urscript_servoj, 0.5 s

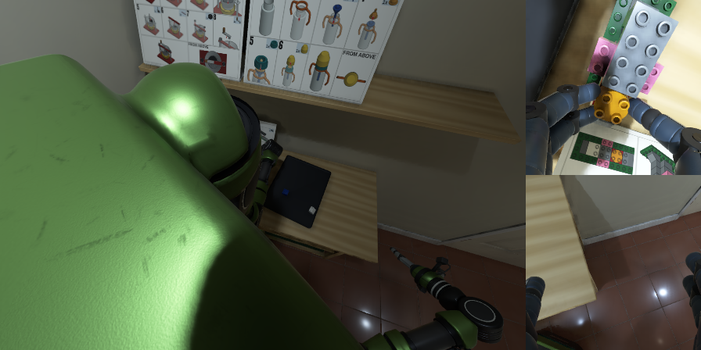R joints 12 6 98 49 -96 44, 597 -202 1054, 62 19 -76, 43 -90 12, 126, tips 0 -75 146, 12 74 147, -12 74 147. L joints 41 3 89 -39 -101 -78, 327 522 933, 1 1 -100, -84 55 0, 22, tips 0 20 144, 12 -20 146, -12 -19 145. Torso joints 815. Base. Head 58 59. Camera 67 56 1805, 27 44 -86, 85 -53 0
servoj([0.2069, 0.1014, 1.7107, 0.8496, -1.6831, 0.7760]) # right
rq_move(0) # right
set_thumb([0.000, -0.075, 0.146]) # right
set_index([0.012, 0.074, 0.147]) # right
set_middle([-0.012, 0.074, 0.147]) # right
servoj([0.7134, 0.0523, 1.5452, -0.6779, -1.7594, -1.3650]) # left
rq_move(210) # left
set_thumb([0.000, 0.020, 0.144]) # left
set_index([0.012, -0.020, 0.146]) # left
set_middle([-0.012, -0.019, 0.145]) # left
set_torso([0.815])
set_base([0.000, 0.000, 0.0000])
set_head([1.0169, 1.0335])

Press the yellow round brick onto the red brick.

servoj([0.2073, 0.0995, 1.7156, 0.8500, -1.6849, 0.7775]) # right
servoj([0.7130, 0.0467, 1.5561, -0.6795, -1.7628, -1.3676]) # left
rq_move(191) # left
set_thumb([0.000, 0.025, 0.145]) # left
set_index([0.012, -0.025, 0.146]) # left
set_middle([-0.012, -0.023, 0.145]) # left
set_base([0.000, 0.000, -0.0003])
